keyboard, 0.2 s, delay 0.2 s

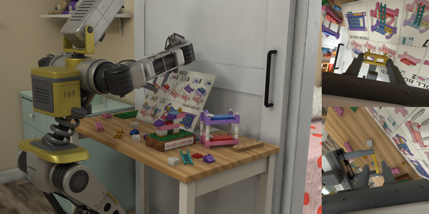R -8 280 1802, -39 92 -5, 91 39 12, 30. L -27 307 1799, 91 39 12, -13 0 99, 55. Base. Camera 498, 0 21 98, 100 -1 0

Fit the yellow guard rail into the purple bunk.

R> f3 L> x10
